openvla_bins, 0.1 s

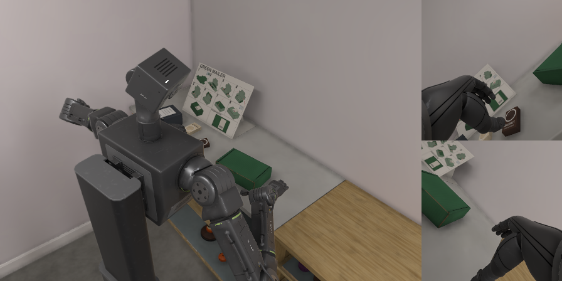R 241 213 1287, 19 57 80, 52 -74 41, 81, tips 12 -11 103, 18 88 105, 3 89 106, -10 90 102, -24 88 86. L -139 -13 1578, 49 42 76, -64 77 -2, 36, tips 13 -16 104, 18 -64 105, 3 -64 105, -10 -64 102, -23 -66 92. Base. Camera 1053, 0 -81 -59

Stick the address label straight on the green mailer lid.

127 128 128 128 128 128 255 128 128 128 128 128 128 128 128 128 128 128 128 128 128 128 127 128 129 128 128 128 112 128 128 128 128 128 128 128 128 128 128 128 128 128 128 128 128 142 127
